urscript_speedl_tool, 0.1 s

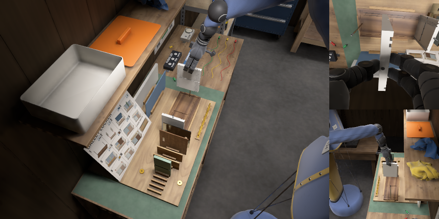R 129 932 1004, -26 96 6, -37 -4 -93, 10, tips 0 -17 176, 15 15 178, -15 15 178. Base. Camera 1332, -1 79 61, 100 1 0

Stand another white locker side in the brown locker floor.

speedl(in_tool([-0.009, -0.223, -0.001, 0.00, 0.00, 0.00]), a=5)
rq_move(255)
set_thumb([0.000, 0.000, 0.000])
set_index([0.000, 0.000, 0.000])
set_middle([0.000, 0.000, 0.000])
set_base([0.000, 0.000, 0.00])
